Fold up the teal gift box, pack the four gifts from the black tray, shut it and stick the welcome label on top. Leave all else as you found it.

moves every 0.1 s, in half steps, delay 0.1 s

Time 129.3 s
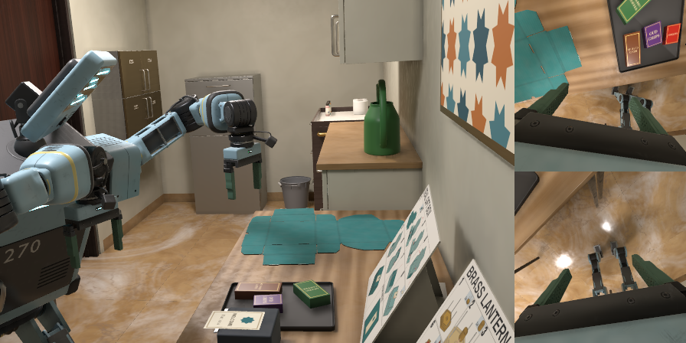C512 R405606540500600501444500417110e384555466 L487592611500600500444500417110e445543676

hold
R500494500 L500494500
R500482500e502496501 L500482500e494476500
R500468500e499486502 L500466500499500497500e492454499
R500454500499500497500e496470505 L500450500e489440500
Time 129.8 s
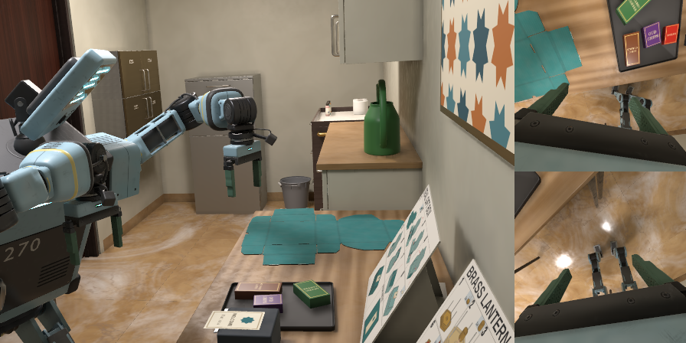C512 R405604540500600501444500417110e384555466 L487590611500600500444500417110e445541676

R500444500e493460506 L497444501e488436497
R499446502e493460506 L497446501e489438495
R498454499e491462505 L500452500498500499500e490444498
R500458500e490462504 L500458500e492446499
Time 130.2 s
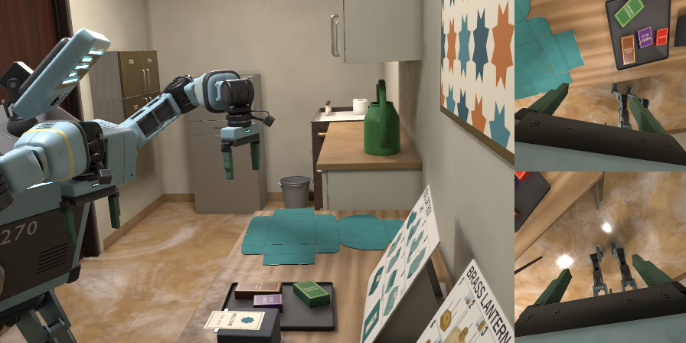C512 R405593540501600500444501417110e383547467 L487579611502600499444500417110e443527675

R500460500498500499500e487460505 L500458500e493444497
R500460500e484458506 L500458500e491440496
R500458500e482460506 L499458502e489438495
R500460500e481462505 L499460502e490440493
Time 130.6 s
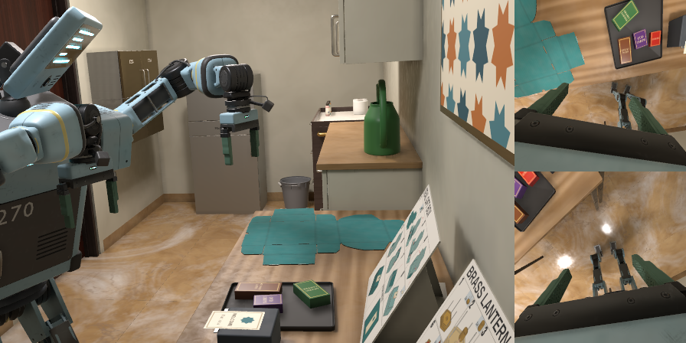C512 R405584540501600499444500417110e380538468 L487569611502600499444500417110e441515675

R500466500502500501500e478470506 L500466500e493444491
R501478498e475476507 L503478499502500501500e497446488
R501492498501500503500e482494506 L503496497e501464487
R501504498501500503500e495510502 L503508499501500503500
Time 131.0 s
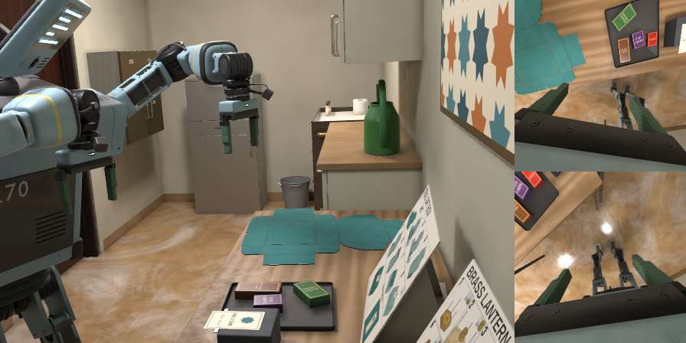C512 R405576540501600500444501417110e376531469 L487562612502600499444500417110e439503673

L502508501501500503500
hold
hold
hold
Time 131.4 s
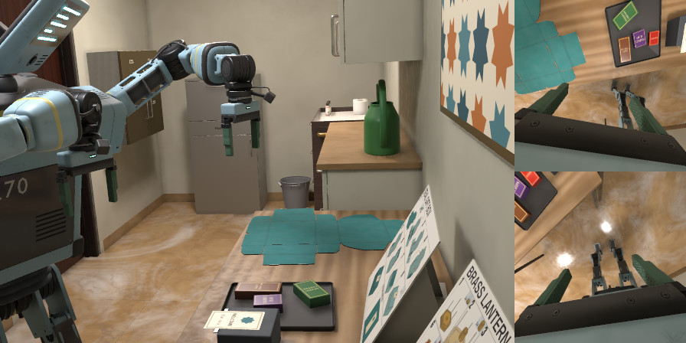C512 R405577539500600501444500417110e375533469 L487563611500600500444500417110e440501672

hold
B500502501
B500505502
B500508503
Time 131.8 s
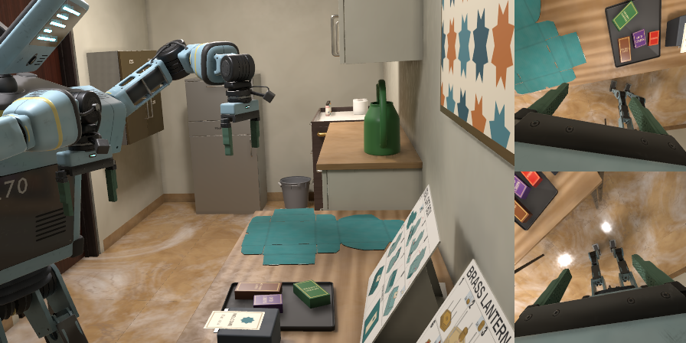C512 R405577540500600501444501417110e375533470 L487563612500600500444500417110e440501672

B500510504
B501513505
B501515507
B501517508
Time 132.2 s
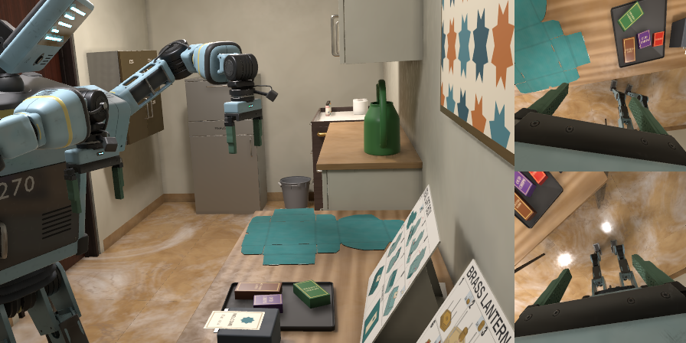C512 R408576545500600501445500416110e379533474 L489563618500600500445500417110e441501677

B500519508
B500522508
B501524510
B501525511
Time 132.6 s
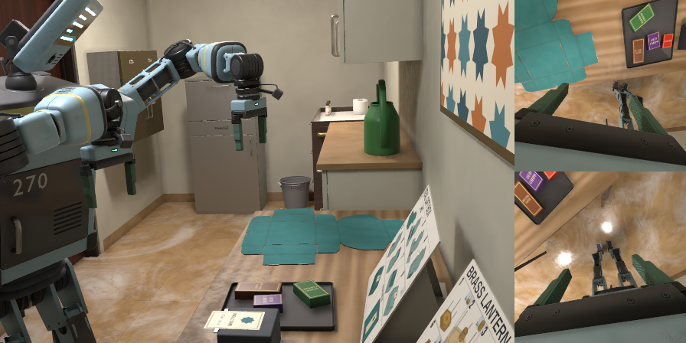C512 R414576553500600501447500415110e386533481 L493563629500600500447500415110e443501686

R502500501 B501527512
B501529512
B501531513
B500533514
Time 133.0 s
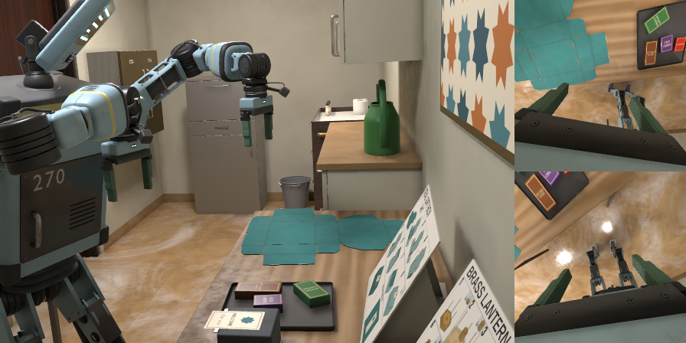C512 R422576566500600501451500413110e396533492 L499563644500600500450500413110e446501699

B500534514
B501535514
B501537515
L501500498 B501538516
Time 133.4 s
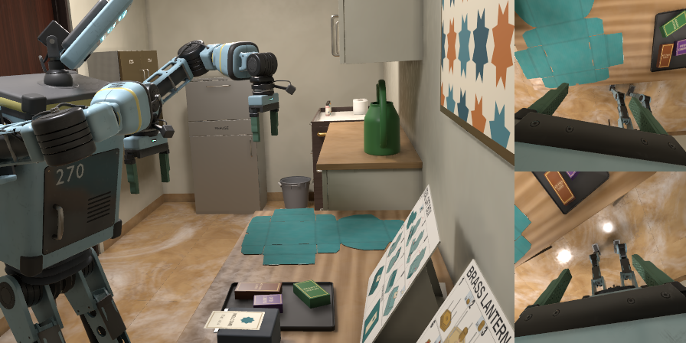C512 R430576580500600501454500411110e408533507 L503563660500600500453500412110e449501715

B501538516
B501539517
B501540517
B501540517
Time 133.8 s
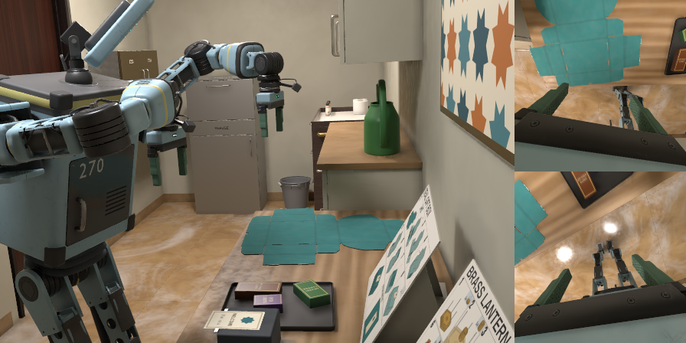C512 R440576600500600501459500409110e421533524 L509563684500600500458500409110e452501734

B501540517
B501541517
B501541517
B501540517
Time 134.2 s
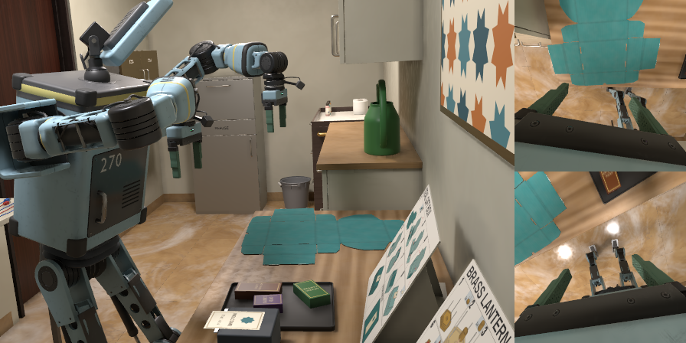C512 R449576619500600501464500407110e434533542 L514563707500600500463500407110e454501753

B501540517
B501540516
B500539516
B500538516
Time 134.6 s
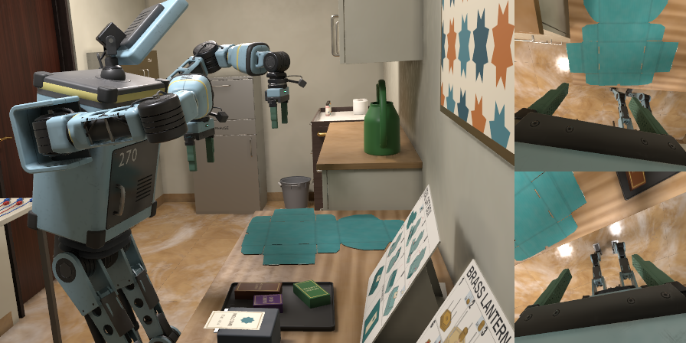C512 R457576639500600500468500405110e445532561 L517563730500600500468500405110e455501773

B501537516
B501536515
B501535515
B501534514
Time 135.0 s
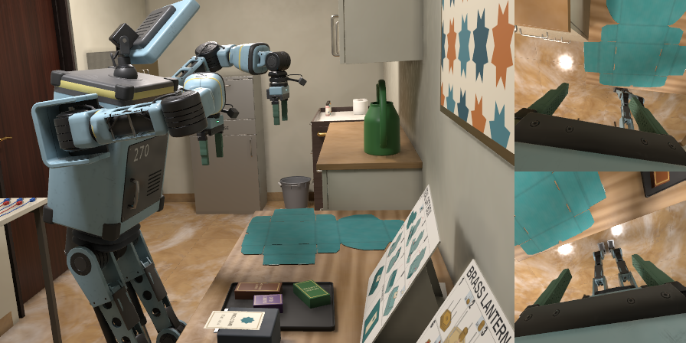C512 R463576657500600500473500404110e455532579 L519563751500600500472500404110e455501792

B501532513
B501530513
B501529512
B501527511
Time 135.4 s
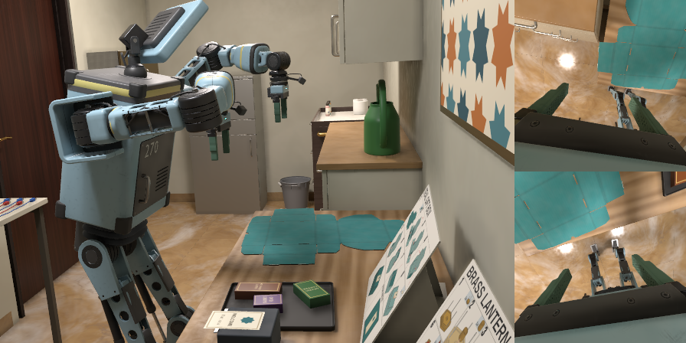C512 R467576672500600500476500403110e463532596 L519563767500600500476500403110e454501807

B500525511
B500523510
B501521509
B501519508
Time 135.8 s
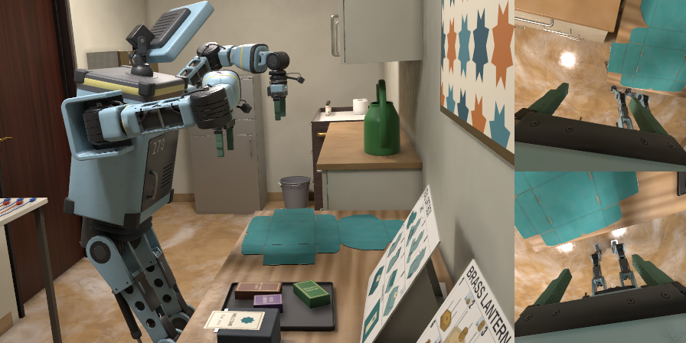C512 R470576686500600500480500402110e469532609 L519563784500600500479500402110e453501820

B500516507
B500514506
B500512505
B501509504
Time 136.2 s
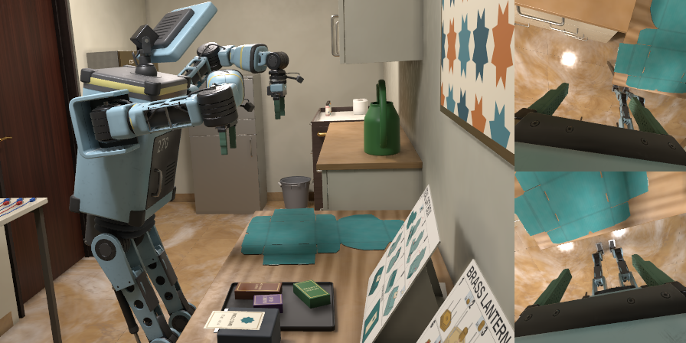C512 R472576694500600500482500402110e472533617 L519563793500600500481500402110e452501828

B501506502
B500504501
hold
hold
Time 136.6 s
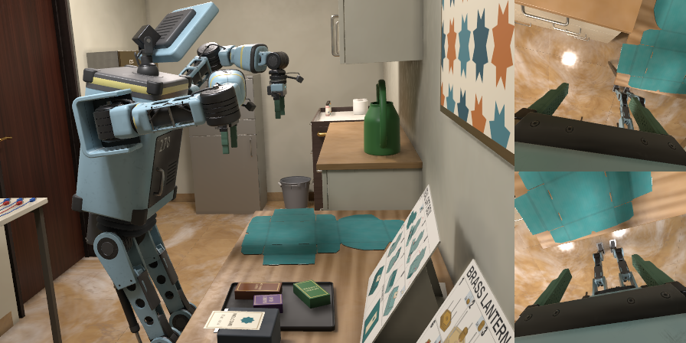C512 R473577697500600500482500402110e474532621 L519563796500600500482500402110e451501832

hold
hold
hold
hold
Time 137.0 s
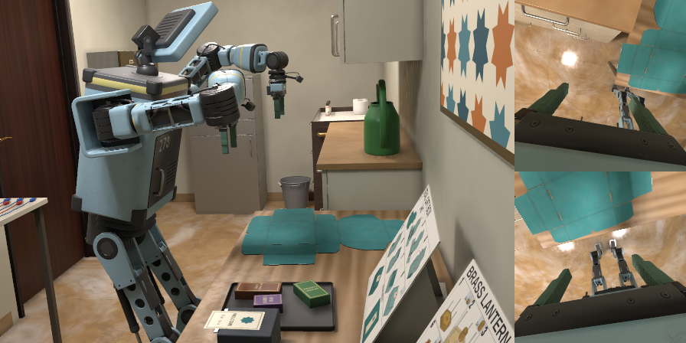C512 R473576697500600500482500402110e474532621 L519563795500600500482500402110e451501832

hold
R524532464500498500470
R547566429502498501500
R557582411502498501500
R556578413503496499500
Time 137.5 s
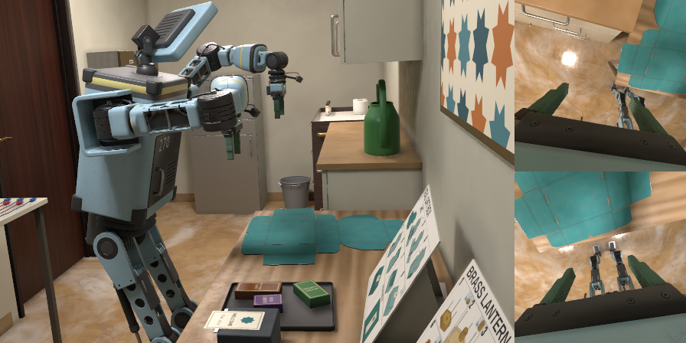C512 R476581692500600501483500401096e472538613 L519563796500600500482500402110e451501832

R555578417503496499500
R555578417503496499500
R555578415
R556578413501496498500
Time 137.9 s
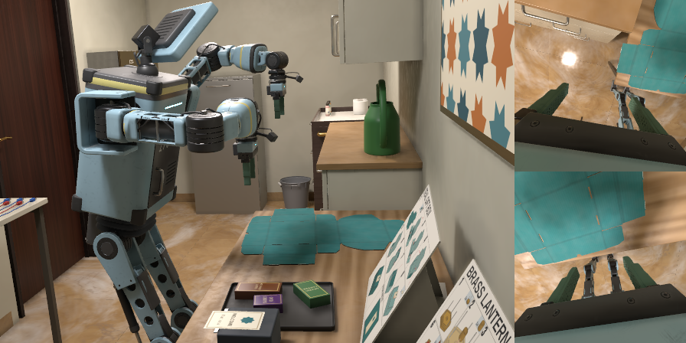C512 R490600672500600503486503401080e464548598 L519563796500600500482500402110e451501832

R555578415503496499500
R555578417503496499500e471526470
R555578417e476522479
R557576416501498498500
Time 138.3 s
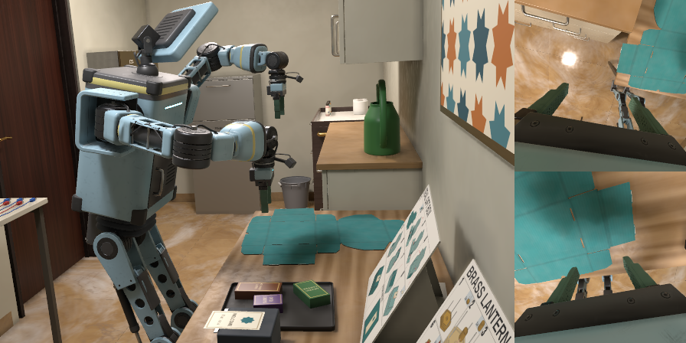C512 R502617654500600505488505401080e456556590 L519563796500600500482500402110e451501832

R557576416503496499500
R551572421
R531546452
R511514485
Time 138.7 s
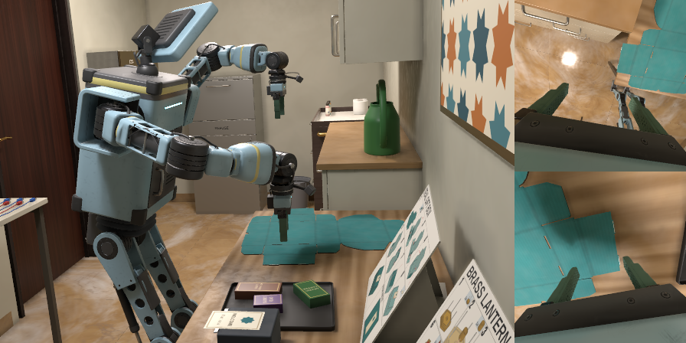C512 R513632638500600507490507401080e453562588 L519563796500600500482500402110e451501832

R502498501
hold
hold
hold
